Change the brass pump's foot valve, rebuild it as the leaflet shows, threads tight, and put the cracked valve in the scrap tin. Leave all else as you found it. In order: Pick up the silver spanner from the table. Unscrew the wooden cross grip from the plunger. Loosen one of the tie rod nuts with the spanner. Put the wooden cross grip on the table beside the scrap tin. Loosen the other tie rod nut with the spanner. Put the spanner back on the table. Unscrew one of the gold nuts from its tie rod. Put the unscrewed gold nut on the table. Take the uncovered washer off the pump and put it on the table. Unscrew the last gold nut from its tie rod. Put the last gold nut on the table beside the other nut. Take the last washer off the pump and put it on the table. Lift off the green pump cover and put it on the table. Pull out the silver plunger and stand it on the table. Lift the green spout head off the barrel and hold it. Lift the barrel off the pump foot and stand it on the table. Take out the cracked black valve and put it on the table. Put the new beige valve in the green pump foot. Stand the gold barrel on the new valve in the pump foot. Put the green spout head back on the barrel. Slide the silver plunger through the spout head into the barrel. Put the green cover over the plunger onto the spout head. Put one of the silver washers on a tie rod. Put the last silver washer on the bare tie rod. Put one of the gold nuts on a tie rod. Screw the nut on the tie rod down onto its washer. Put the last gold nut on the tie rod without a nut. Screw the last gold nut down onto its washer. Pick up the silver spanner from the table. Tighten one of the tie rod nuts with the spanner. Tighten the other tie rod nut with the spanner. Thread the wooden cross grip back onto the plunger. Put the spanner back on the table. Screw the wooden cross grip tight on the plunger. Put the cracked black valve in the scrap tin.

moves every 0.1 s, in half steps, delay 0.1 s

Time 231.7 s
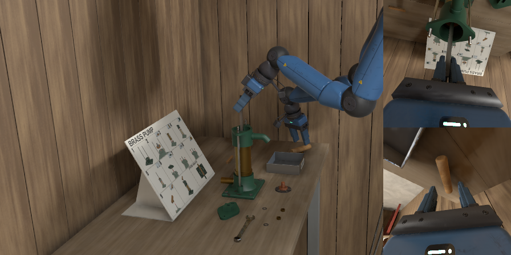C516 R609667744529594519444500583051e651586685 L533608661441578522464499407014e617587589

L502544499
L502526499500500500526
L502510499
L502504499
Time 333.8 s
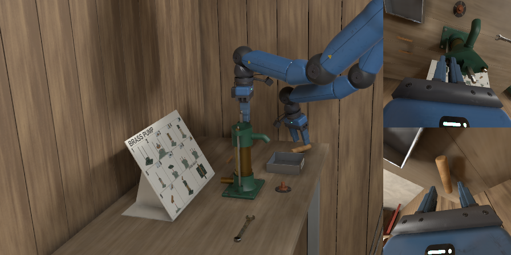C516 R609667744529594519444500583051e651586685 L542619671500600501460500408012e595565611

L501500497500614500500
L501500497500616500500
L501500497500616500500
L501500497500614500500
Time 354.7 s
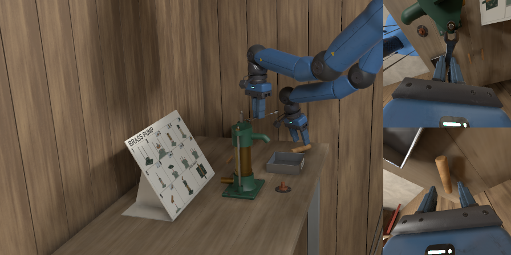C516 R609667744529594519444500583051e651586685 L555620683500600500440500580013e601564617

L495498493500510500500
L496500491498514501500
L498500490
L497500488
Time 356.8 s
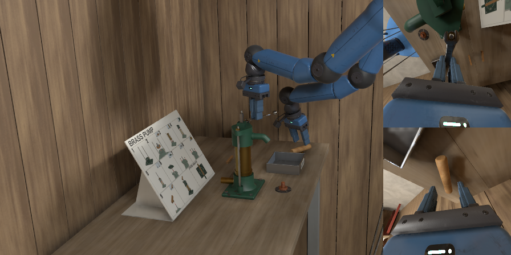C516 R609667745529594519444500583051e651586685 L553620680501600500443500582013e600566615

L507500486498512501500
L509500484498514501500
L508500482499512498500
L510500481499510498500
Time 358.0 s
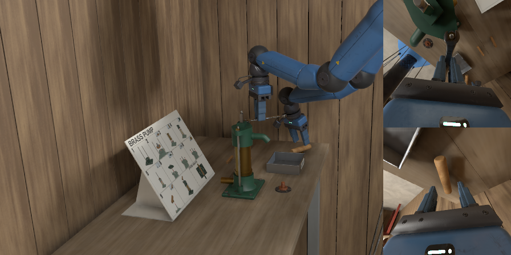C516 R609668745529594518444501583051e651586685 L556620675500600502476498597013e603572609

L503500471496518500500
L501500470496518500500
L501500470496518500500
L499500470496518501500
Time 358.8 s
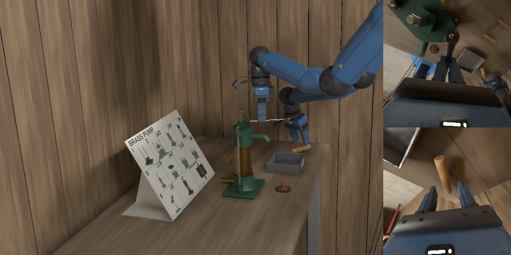C516 R609668745529594518444501583051e651586685 L556620670501600501510499599013e604574606

L493500471496518501500
L491498471496520501500
L491498471496520501500
L489498472496520501500
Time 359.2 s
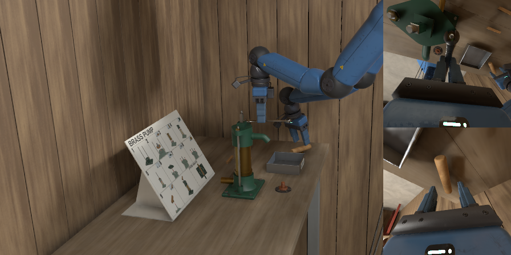C516 R610668745529594518444501583051e651586685 L556620667501600501527499596013e604575605

L487498473497520503500
L485498474497520503500
L485498474497520503500
L483498474497520503500
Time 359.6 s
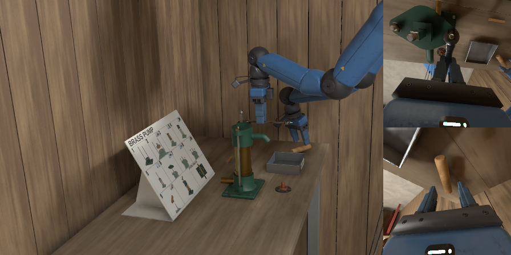C516 R610668745529594519444501583051e651586685 L555620665501600501541498591013e604576603

L481498475497520503500
L481498475497520503500
L480498476497518503500
L483498479497510503500
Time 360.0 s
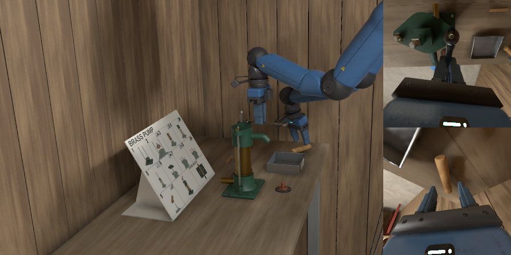C516 R610668745529594519444500583051e651586685 L554620663502600501558498582013e604576602

hold
hold
L489498489
L493500494497496503500
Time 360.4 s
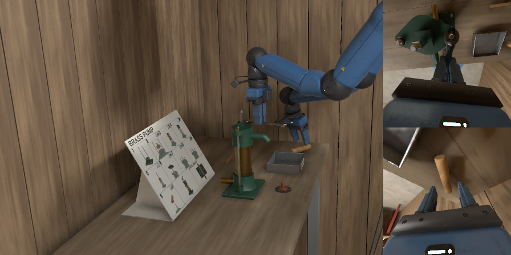C516 R610668745529594519444500583051e651586685 L554620662502600501562498579013e604576602

L496500500497494503500
L499500503499492503500
L499500503
L498500501499496503500
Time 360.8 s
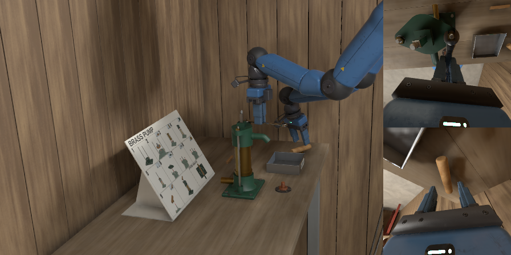C516 R609667744529594519444500583051e651586685 L554620663501600500559499580013e604576603

hold
hold
hold
L507500497
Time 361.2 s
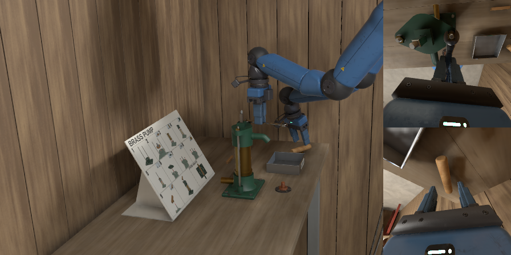C516 R609667744529594519444500583051e651586685 L554620663500600499559500581013e604576603

L520498492
L530496490
L530492490500498500500
L525490499500492500500
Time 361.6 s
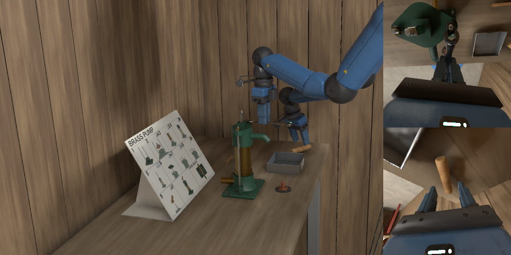C516 R609667745529594519444500583051e651586685 L558619661500600500558500581013e607578601

L518488512500480500500
L513490533500456500500
L510494552502434499500
L504496565502418499500
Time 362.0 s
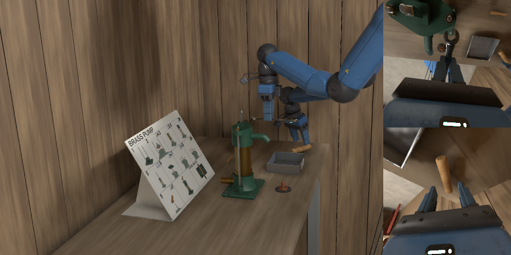C516 R609667744529594519444500583051e651586685 L562617666500600500536500593013e609578603

L504498569500412500500
L503498561500420500500
L500500549500434500500
L492504529502454499500
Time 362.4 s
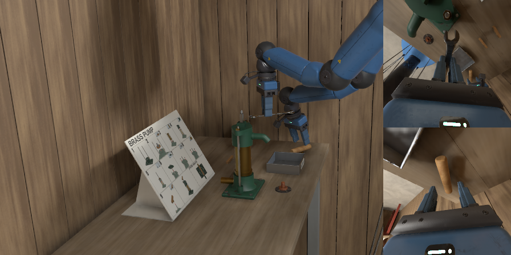C516 R609667745529594519444500583051e651586685 L563617680500600500477500597013e606571612

L487508510502472499500
L485510495500486500500
L485508489
hold
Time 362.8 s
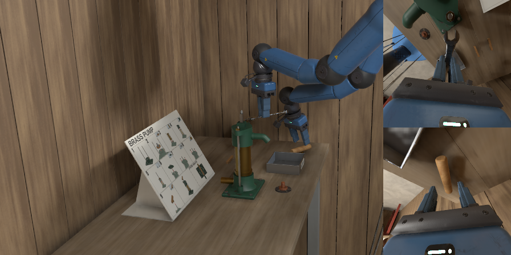C516 R609667744529594519444500583051e651586685 L560619682500600500459500591013e604567616

hold
L500498500
hold
hold
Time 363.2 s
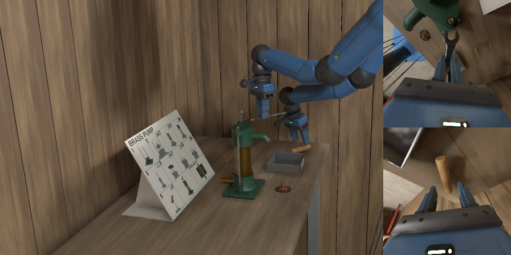C516 R609667744529594519444500583051e651586685 L559620681500600500459500591013e603567615

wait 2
L499500498
L496500495503502501500
L493500494
L493498494
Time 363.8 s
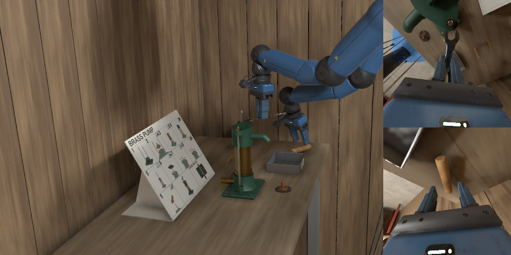C516 R609667745529594519444500583051e651586685 L558620680500600501460499591013e603568614

L496498495500498500500
L496500495500492500500
L497500497500496500500
L494498496500510500500
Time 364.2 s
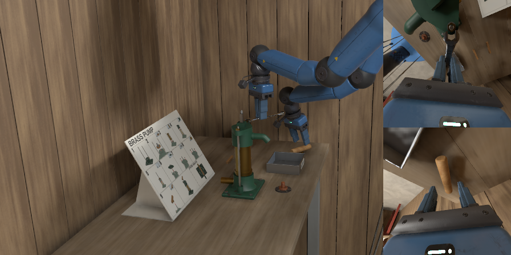C516 R609667744529594519444500583051e651586685 L557620680500600501457499590013e603568614

L495498493500514500500
L497498493
L499498492
L496500495498498501500
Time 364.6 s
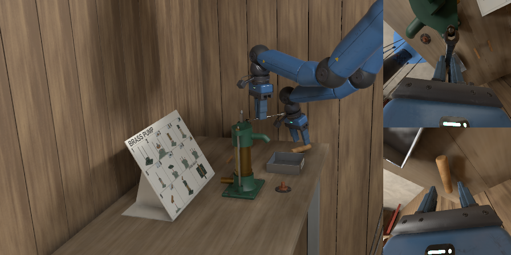C516 R609667744529594519444500583051e651586685 L557620678500600501463499593013e603569613

L494500500497492499500
L493500505500488500500
L491498506501490502500
L494498500500498500500
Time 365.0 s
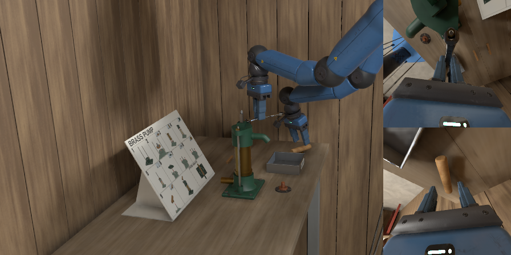C516 R609667745529594519444500583051e651586685 L556620678500600500457500590013e602568613

L496498495502506499500
L499498492502510499500
L498500494500506500500
L497500497500500500500
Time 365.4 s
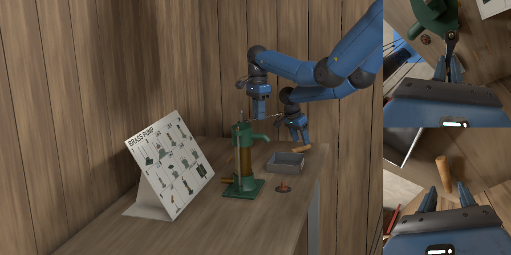C516 R609667744529594519444500583051e651586685 L555620677500600501460499592013e602568613

L496498500
hold
hold
hold
L499500496499502503500
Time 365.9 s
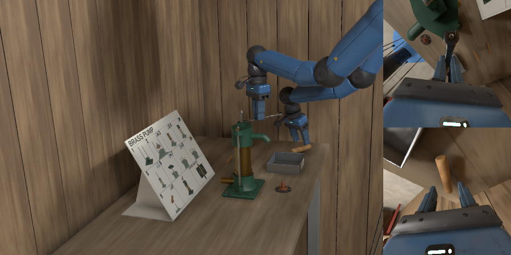C516 R610667745529594519444500583051e651586685 L555620677501600501459500591013e601568613

L501500493501508502500
L502500488500512500500
L503500486500512500500
L504500483498514501500
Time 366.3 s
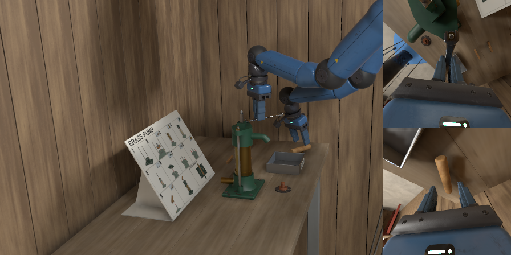C516 R609667745529594519444500583051e651586685 L555620677500600502464499593013e602569612

L505500481497516499500
L506500478497516499500
L506500476497516499500
L505500474497516499500
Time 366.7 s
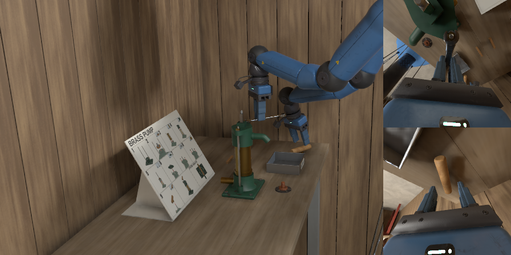C516 R609668745529594519444501583051e651586685 L556620675500600502473498596013e603571610

L504500473497516499500
L503500471496518500500
L503500469496520500500
L503500469496522500500
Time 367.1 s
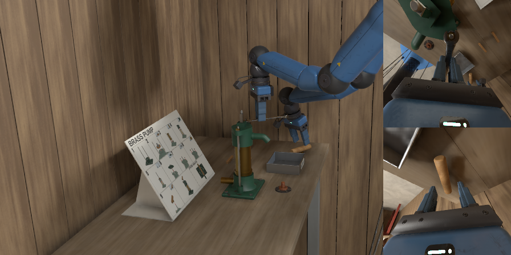C516 R609668745529594518444501583051e651586685 L556620674500600503485497599013e604573608

L502500467496522500500
L500500468496522500500
L497500467496522500500
L497500467496524500500
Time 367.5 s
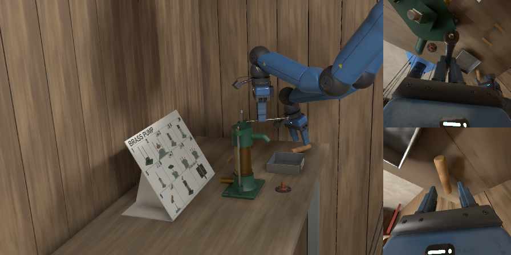C516 R609668745529594518444501583051e651586685 L556620671501600503502497600013e604574606

L495500465496524500500
L493500466494524502500
L491500467494524502500
L491500467494524502500
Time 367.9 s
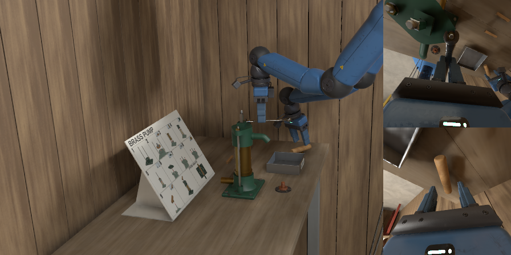C516 R610668745529594518444501583051e651586685 L556620669501600503517497598013e605575605

L489500468494524502500
L487500468494524502500
L487498468496524501500
L485498467496524501500
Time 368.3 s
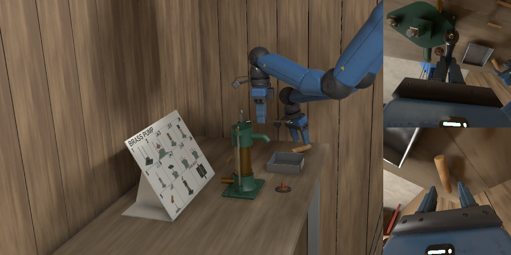C516 R610668745529594518444501583051e651586685 L556620666501600503535497594013e605576604

L483498468494524502500
L482498471494526502500
L480498471495526504500
L480498471497524503500
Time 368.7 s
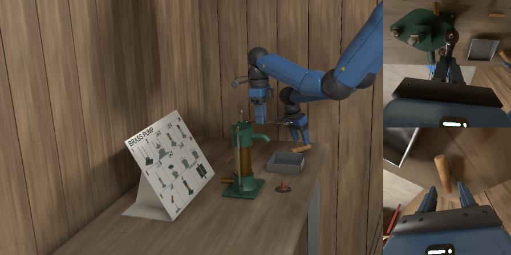C516 R610668745528594518444500583051e651586685 L555620664502600502551497586013e604576602

L479498474497520503500
L480498476495516504500
hold
hold
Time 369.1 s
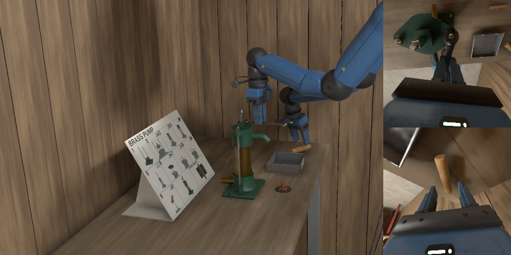C516 R610668745528594518444500583051e651586685 L554620663502600502560497580013e604577602

hold
L488498487497500503500
L493498492497496503500
L496500500497492503500
L499500503497490503500
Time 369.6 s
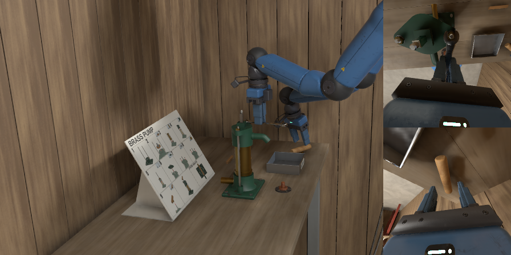C516 R609667745529594519444500583051e651586685 L554620663502600501559498581013e604576602

L499500503499490503500
hold
hold
hold
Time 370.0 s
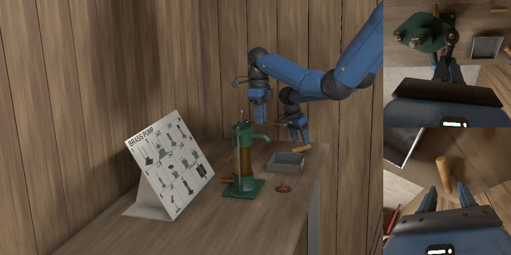C516 R609667744529594519444500583051e651586685 L554620663501600501556499583013e604576603

hold
hold
L507500497
L519498494
L530496490
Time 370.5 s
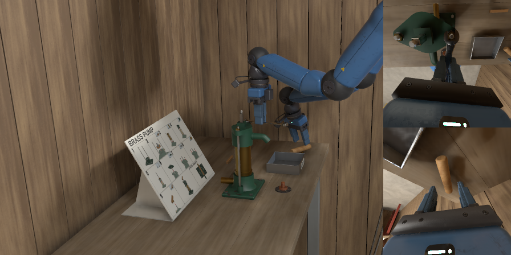C516 R609667744529594519444500583051e651586685 L555620663501600501555499583013e605577602

L533492491
L525488499500492500500
L516486513500478500500
L511490534500456500500
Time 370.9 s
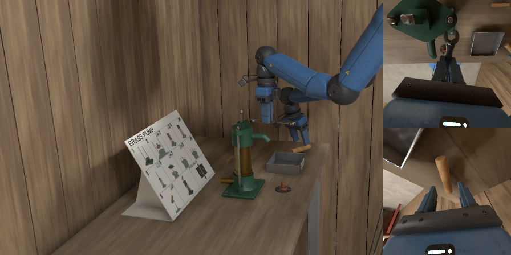C516 R609667744529594519444500583051e651586685 L561619662500600501553499585013e608579600

L508496553499434498500
L503496566500418500500
L500498571500412500500
L499500563500420500500
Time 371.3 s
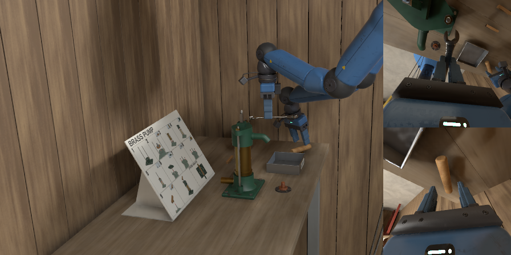C516 R609667744529594519444500583051e651586685 L562617672500600500510500600013e607575608

L496500549500434500500
L491504527501454502500
L488506509503472501500
L485510495502488499500
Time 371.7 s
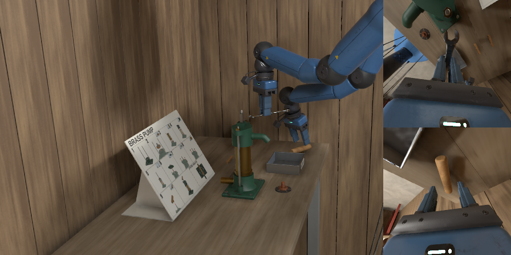C516 R609667745529594519444500583051e651586685 L561618683500600500461500592013e604567616

L485510489
L490506491500500500500
hold
hold
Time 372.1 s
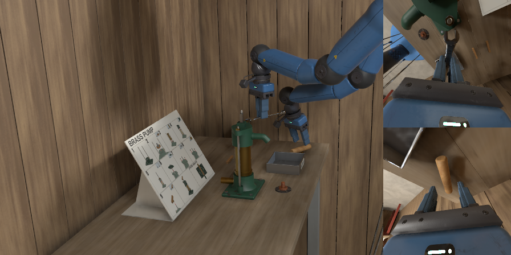C516 R609667744529594519444500583051e651586685 L558620682500600501456500590013e603567615

L502498499
hold
hold
hold
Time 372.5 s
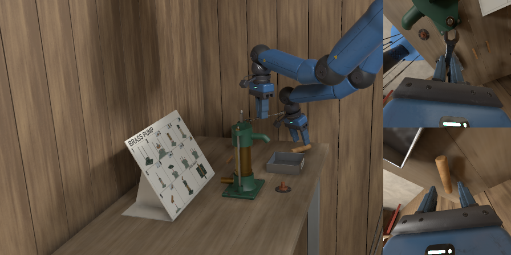C516 R609667744529594519444500583051e651586685 L559620682500600500456500590013e603567615

L499498498
L496498495500498500500
L495498493
L495498493
L496498495500498500500
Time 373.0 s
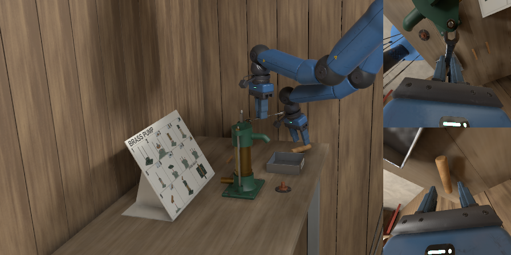C516 R609667744529594519444500583051e651586685 L558620681500600500455500589013e603567615

L497498497500494500500
L497498497500498500500
L494500496498510501500
L494500491498514501500
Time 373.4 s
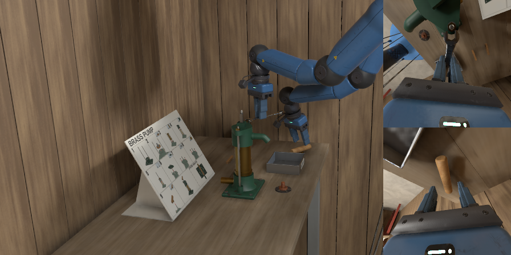C516 R609667745529594519444500583051e651586685 L557620680500600501454500589013e602567614

L499498492
L499498492
L496500495500496500500
L494500500500490500500
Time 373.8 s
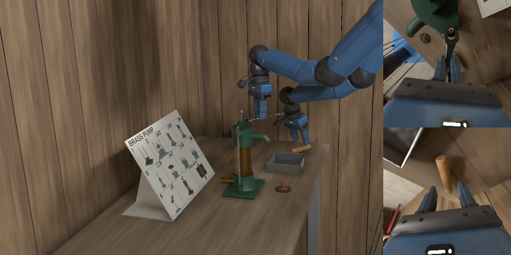C516 R609667744529594519444500583051e651586685 L557620679500600500460500591013e603568613

L493500503500488500500
L493498503500490500500
L495498498500498500500
L498498494500506500500
